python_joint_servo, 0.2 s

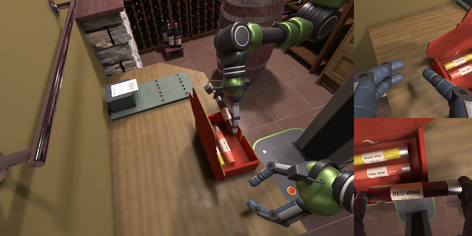R joints -10 8 98 36 -89 109, 531 -80 920, 9 -2 -100, -11 -99 1, 126, tips 0 -83 141, 12 80 143, -12 80 143. L joints 15 8 100 56 -102 44, 602 201 991, 64 -30 -71, -48 -88 -6, 32, tips 0 25 146, 12 -24 147, -12 -24 146. Torso joints 710. Base. Camera 750 266 1410, -8 -61 -78, -95 28 -12
right.servo_j([-0.175, 0.137, 1.714, 0.635, -1.545, 1.908])
right.gripper.move(0.126)
right.move_thumb(0.000, -0.083, 0.141)
right.move_index(0.012, 0.080, 0.143)
right.move_middle(-0.012, 0.080, 0.143)
left.servo_j([0.259, 0.131, 1.754, 0.978, -1.775, 0.764])
left.gripper.move(0.032)
left.move_thumb(0.000, 0.025, 0.146)
left.move_index(0.012, -0.024, 0.147)
left.move_middle(-0.012, -0.024, 0.146)
torso.move(0.710)
base.move(0.000, 0.000, 0.000)

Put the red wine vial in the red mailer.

right.servo_j([-0.322, 0.192, 1.642, 0.614, -1.477, 1.971])
right.move_thumb(0.000, -0.072, 0.146)
right.move_index(0.012, 0.071, 0.147)
right.move_middle(-0.012, 0.072, 0.147)
left.gripper.move(0.031)
